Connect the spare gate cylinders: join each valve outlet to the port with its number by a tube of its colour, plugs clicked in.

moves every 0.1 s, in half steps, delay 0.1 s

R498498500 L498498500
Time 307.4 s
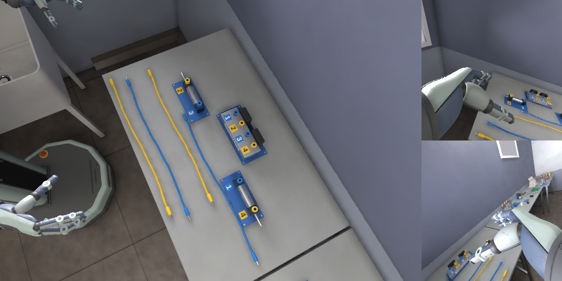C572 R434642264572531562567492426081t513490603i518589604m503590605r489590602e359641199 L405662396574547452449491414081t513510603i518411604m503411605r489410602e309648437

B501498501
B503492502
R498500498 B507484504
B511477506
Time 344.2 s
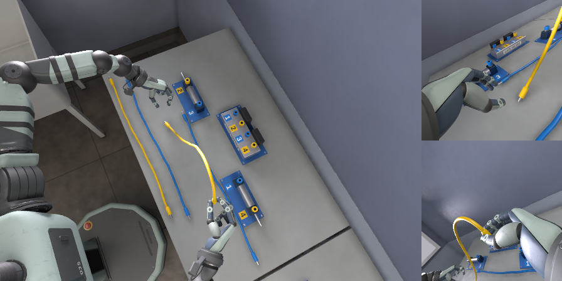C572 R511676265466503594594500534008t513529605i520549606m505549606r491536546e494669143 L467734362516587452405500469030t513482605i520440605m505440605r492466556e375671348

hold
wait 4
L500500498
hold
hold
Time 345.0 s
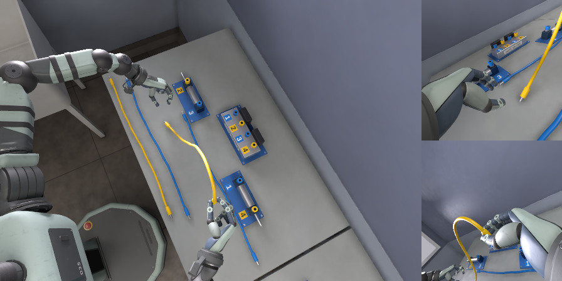C572 R511676265466503594594500534008t513529605i520549606m505549606r491536546e494669143 L467734362515587452405500470030t513482605i520440605m505440605r492466556e376671348

hold
L497510478500486500500
L498522460500472502500
L497524452500468502500
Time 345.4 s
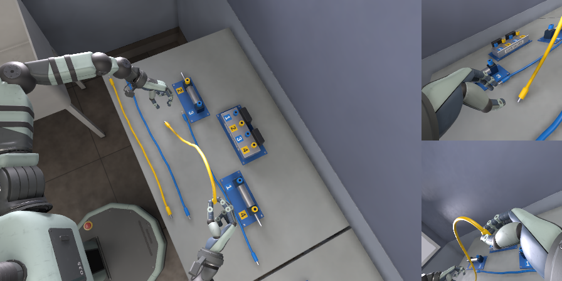C572 R511676265466503594594500534008t513529605i520549606m505549606r491536546e494669143 L467736360518587454407500463030t513482605i520440605m505440605r492466556e374671348

L499524452502468500500
L505528452502472500500
L511532453502480500500
L516530461500490500500
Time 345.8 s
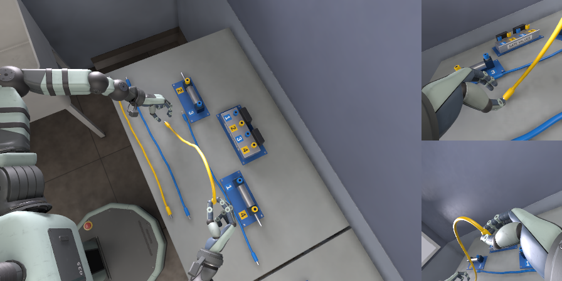C572 R511676265466503594594500534008t513529605i520549606m505549606r491536546e494669143 L468742350527587459417499444030t513482605i520440605m505440605r492466556e368676347

L516524469500496500500
L509512483
L502502492
hold
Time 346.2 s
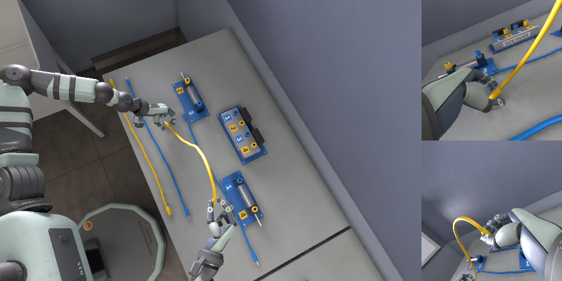C572 R511676265466503594594500534008t513529605i520549606m505549606r491536546e494669143 L471746345528587460419499441030t513482605i520440605m505440605r492466556e372675348

hold
hold
hold
L498498500
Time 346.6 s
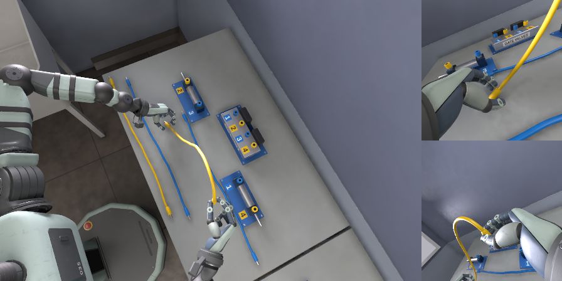C572 R511676265466503594594500534008t513529605i520549606m505549606r491536546e494669143 L471746345528587460419500441030t513482605i520440605m505440605r492466556e372675348

L498498502
hold
hold
hold
L500498498498500498500t500496500i499503500m500503500
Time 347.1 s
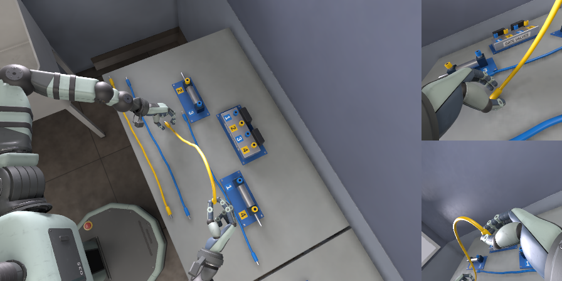C572 R511676265466503594594500534008t513529605i520549606m505549606r491536546e494669143 L471746345528587460419500441030t513482605i520440605m505440605r492466556e372675348

Lt500494500i499504500m500505500
L500500498498500498500t500494500i500504500
Lt500495500i500504500m500505500
L498498498t500498499i500501500m500501500
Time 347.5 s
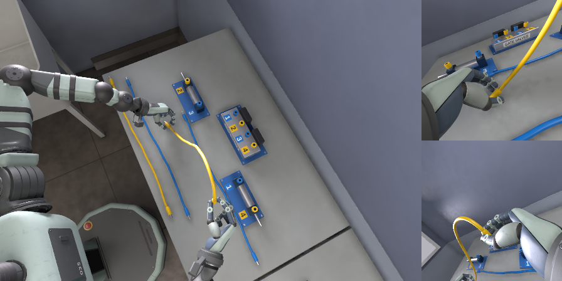C572 R511676265466503594594500534008t513529605i520549606m505549606r491536546e494669143 L471746345529586459419500441020t513477605i520444605m505444605r492466556e372675348

Lt500493498i500503499m500503499r500500498
Lt500499500i500502500m500501500r499500500
Lt500498500i500501500r500500499
Lt500496499i500502500m500503499r500500499
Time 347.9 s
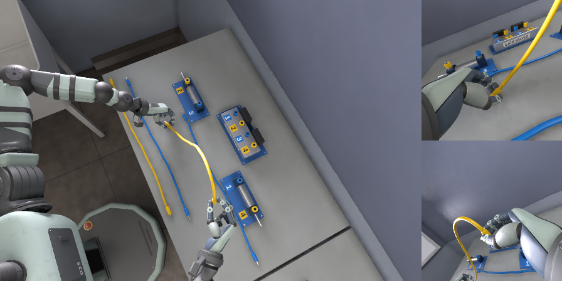C572 R511676265466503594594500534008t513529605i520549606m505549606r491536546e494669143 L471746345529586459419500441013t513473604i520447605m505447605r491466555e372675348

Lt501490497i499504499m500505498r500500497
Lt500503500i500500501m500500501r500500501
Lt500505501
Lm500498501
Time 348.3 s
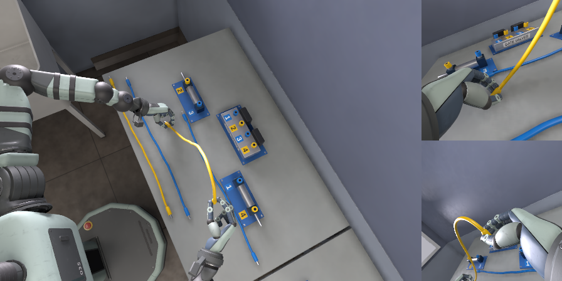C572 R511676265466503594594500534008t513529605i520549606m505549606r491536546e494669143 L471746345530586459419500441012t513472604i520447605m505447605r491466554e372675348

Lm500499500
Lt500500501
hold
Lt500499500
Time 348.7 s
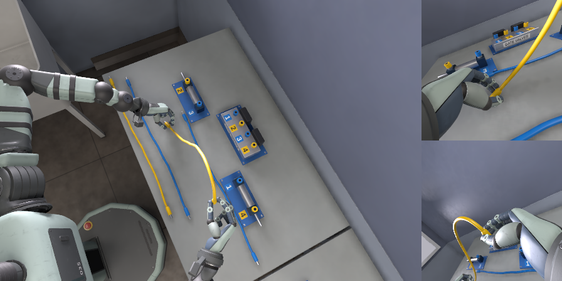C572 R511676265466503594594500534008t513529605i520549606m505549606r491536546e494669143 L471746345530586459419500441016t513475605i520447606m505446606r491466555e372675348

hold
hold
L500500498
hold
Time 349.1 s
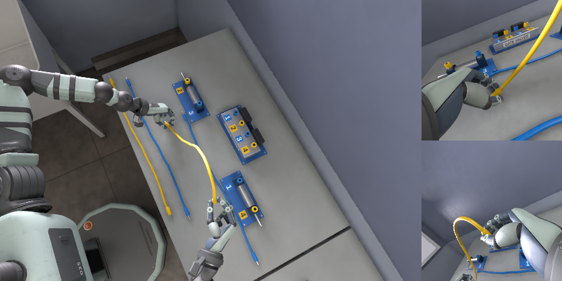C572 R511676265466503594594500534008t513529605i520549606m505549606r491536546e494669143 L471746345530586459419500441015t513474605i520447606m505446606r491466555e372675348

L498500498
hold
hold
Li500502500m500501500
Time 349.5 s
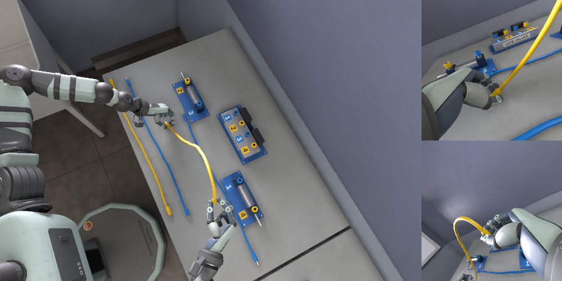C572 R511676265466503594594500534008t513529605i520549606m505549606r491536546e494669143 L471746345530586459419500441015t513474605i520447606m505446606r491466555e372675348

Lt500496500i500506500m500504500
Lt500495500i500507500m500506500
Lt500495500i500507499m500506500
Lt500498499i500504499m500501499
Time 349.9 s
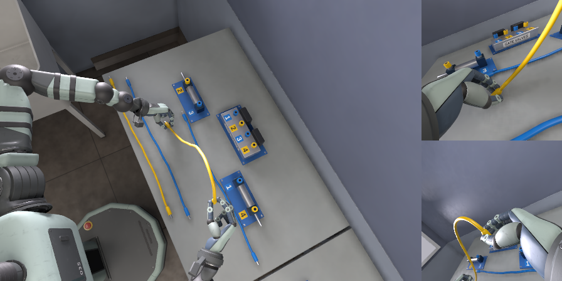C572 R511676265466503594594500534008t513529605i520549606m505549606r491536546e494669143 L471746345530586459419500441011t513473605i520451607m505450606r491466555e372675348

Lt501489497i499506498m500503498r500500499
Lt502481493i498508496m499506496r500500497
Lt503477491i497510496m499509496
Li497511496
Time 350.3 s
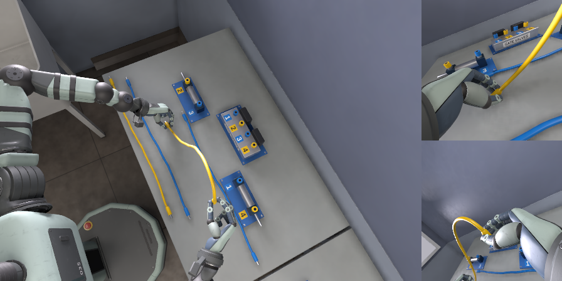C572 R511676265466503594594500534008t513529605i520549606m505549606r491536546e494669143 L471746345529586459419500441008t512472605i520452606m505450605r491466554e372675348

Lm500510496r500500498
Li498513495r500500498
Lt502480492r500500498
hold
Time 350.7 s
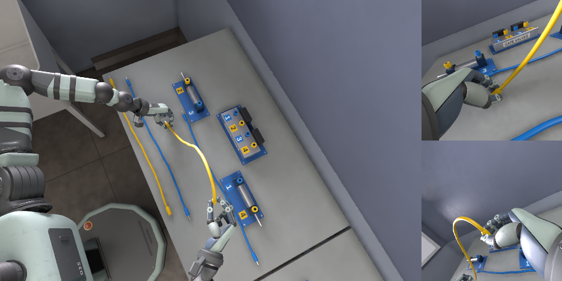C572 R511676265466503594594500534008t513529605i520549606m505549606r491536546e494669143 L471746345530586459419500441008t513471604i520452606m506451605r492466551e372675348

Li498512495r500500498
hold
hold
Lt503479492i497511496m498510495r500499498
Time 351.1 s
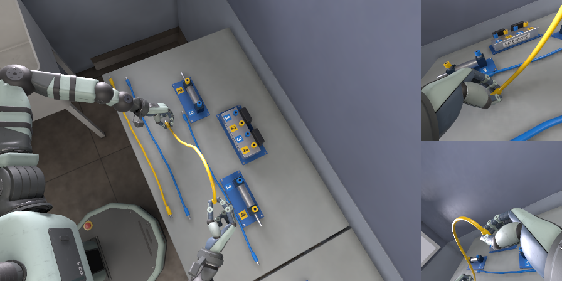C572 R511676265466503594594500534008t513529605i520549606m505549606r491536546e494669143 L471746345530586459419500441008t512472604i521453606m506451605r492466549e372675348

hold
hold
hold
Lt504479492r500499499
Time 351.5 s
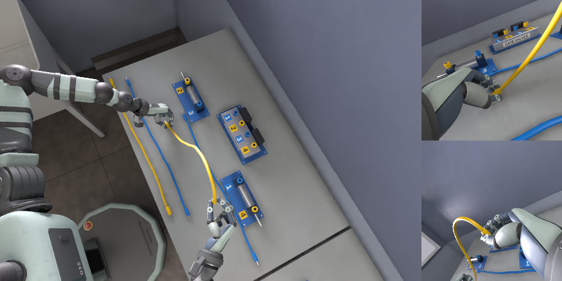C572 R511676265466503594594500534008t513529605i520549606m505549606r491536546e494669143 L471746345530586459419500441008t512472604i520452606m505451605r491465547e372675348

hold
R498498498494506500500 L498488498500494500500
R496498498488512501500 L498474496500486498500
R494498496480516501500 L501458490498476494500
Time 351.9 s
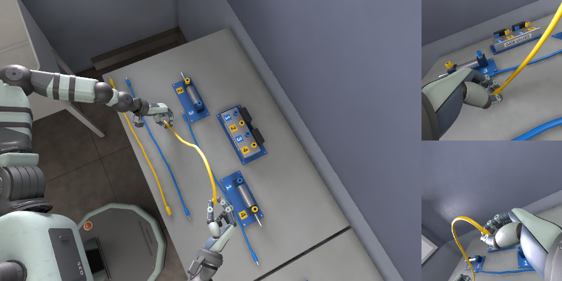C572 R512677265469506595595501531008t513529605i520549606m505549606r491536546e494668143 L471745345531586460421500439008t513472605i520452606m505451605r491464547e372675348

R496502494476520501500 L503450482496470494500
R496508492474522500500 L508448472496468494500
R499516490474524500500 L512448463496468492500
R503526486476524501500 L519450451497466490500e534476504
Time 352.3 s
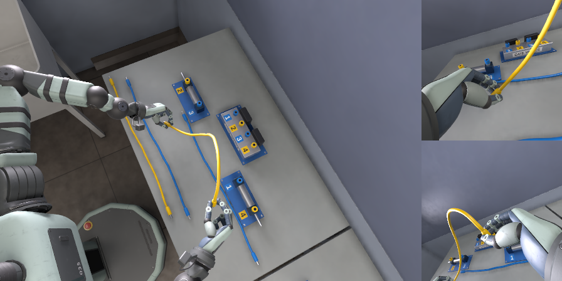C572 R512679264484523596599506515008t513529605i520549606m505549606r491536546e493660144 L473735341543584466437502423008t513472605i520452606m505451605r491464547e369674347

R503532482478524501500 L524454441495466488500
R503538480480524501500 L526460435493468488500
R505540480482524499500 L528460434493468486500
R509544481486522499500 L538464436493470482500i497512495m500508496
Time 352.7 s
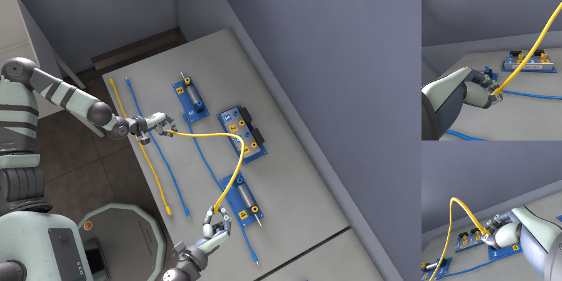C572 R513687260501539592600507496008t513529605i520549606m505549606r491536546e492651151 L478725329558578475458503410008t513472605i520452606m505451605r491464547e381666348

R515544483490520499500 L548470439493472480500
R525544487492518498500 L563478448493474480500
R534542494494516498500 L580482461493478480500
R540540498498514498500 L588490471493482480500e608500438
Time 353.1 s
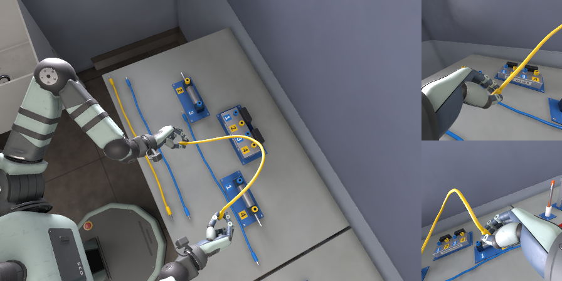C572 R519696257515545588598505481008t513529605i520549606m505549606r491536546e494647159 L491719318572568485476504403008t513472605i519452606m505451605r491464547e413650337

R540534502502512496500 L589494481495484480500e587518449
R542532502504512496500 L589498487495486482500
R542532502504510496500 L589498489495488482500
R544532505506508494500 L589500493497490480500
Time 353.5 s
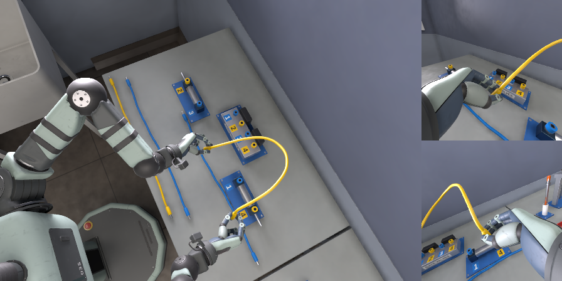C572 R529704257524543587596503472008t513529605i520549606m505549606r491536546e497653163 L511718314582557491488502401008t513472605i519452606m505451605r491464547e432651325

R546534505510508495500e514544501 L590500499497490476500
R546534509512508495500e514542507 L590500509498492474500
R543532513514506493500 L587502517496492474500t502479492
R541528516519506491500 L582502529498494472500
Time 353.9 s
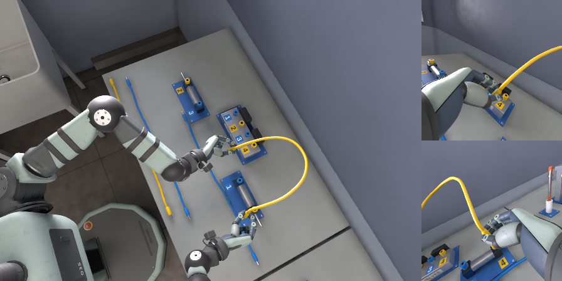C572 R539712259530536588594502467008t513529605i520549606m505549606r491536546e500661164 L532718314591541496495501400008t513472605i519452606m505451605r491464547e442658317

R539524518523504489500 L578502535498496470500
R533518516525502489500 L564500534498496466500
R523510513529500488500e509530555 L546502527498498464500
R512504507529500490500 L525502518500500468500
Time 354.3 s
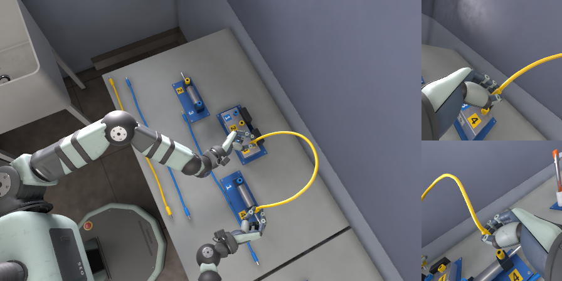C572 R548716262534519592594500465008t513529605i520549606m505549606r491536546e503665173 L548718321598519499499500400008t513472605i519452606m505451605r491464547e449667311

R504502502525500491500 L510500509501502476500
R498498502514500495500 L500498504501502486500
L498498502500500494500
R496496500502500498500
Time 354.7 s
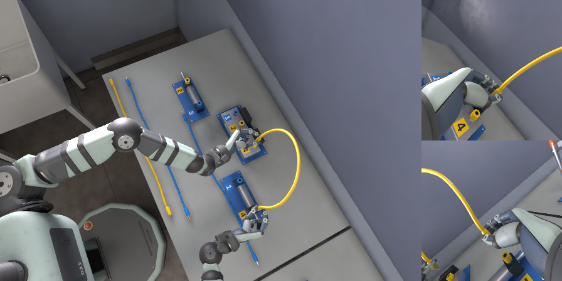C572 R550717263535504594594500465008t513529605i520549606m505549606r491536546e503670181 L551718322600504498498500400008t513472605i519452606m505451605r491464547e451672308

hold
hold
hold
hold
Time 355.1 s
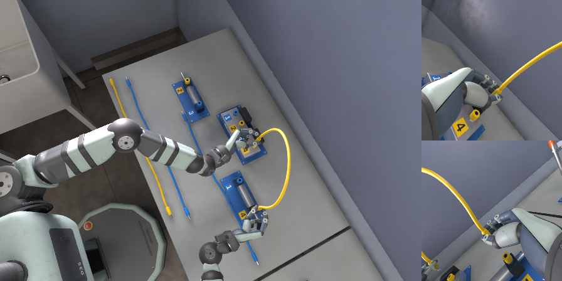C572 R550716263535503594594500465008t513529605i520549606m505549606r491536546e503670182 L551718322600504498498500400008t513472605i519452606m505451605r491464547e451673308

L496498500t501479491m500507497
R494498500 L494498500
hold
hold
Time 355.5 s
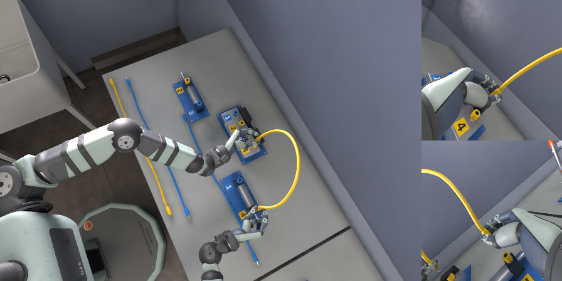C572 R549716263535503594594500465008t513529605i520549606m505549606r491536546e503670182 L551718322600504498498500400008t512471604i519452606m505451605r491464547e451672308

hold
hold
hold
hold
